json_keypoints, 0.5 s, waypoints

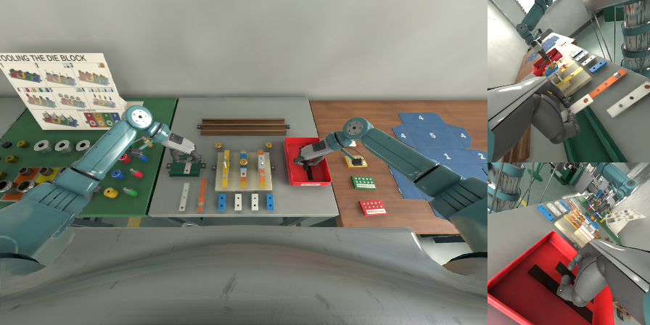R 415 -245 25, -1 0 -100, -1 100 0, 6, tips 18 32 106, 18 61 108, 6 44 65. L 405 207 62, -14 0 -99, 0 100 0, 6, tips 18 -31 107, 18 -61 108, 7 -44 65. Base. Head 0 62. Camera 111 0 610, 47 0 -88, 0 -100 0
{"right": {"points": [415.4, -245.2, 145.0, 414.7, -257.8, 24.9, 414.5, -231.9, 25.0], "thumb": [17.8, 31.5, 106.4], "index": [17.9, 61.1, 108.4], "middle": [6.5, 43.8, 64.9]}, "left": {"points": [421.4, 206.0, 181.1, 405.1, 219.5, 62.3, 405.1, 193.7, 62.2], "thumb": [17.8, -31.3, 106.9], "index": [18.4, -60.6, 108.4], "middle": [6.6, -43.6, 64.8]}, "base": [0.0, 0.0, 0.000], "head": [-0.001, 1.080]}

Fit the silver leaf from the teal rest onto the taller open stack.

{"right": {"points": [415.3, -244.4, 124.0, 415.1, -256.9, 4.0, 414.9, -232.0, 4.0], "thumb": [17.8, 31.5, 105.9], "middle": [6.4, 43.9, 64.8]}, "left": {"points": [419.9, 101.6, 213.5, 401.8, 111.3, 94.9, 401.8, 91.3, 94.9], "thumb": [17.7, -34.1, 104.8], "index": [19.0, -56.6, 106.7], "middle": [6.6, -43.6, 64.5]}, "base": [-0.1, 0.0, 0.000]}
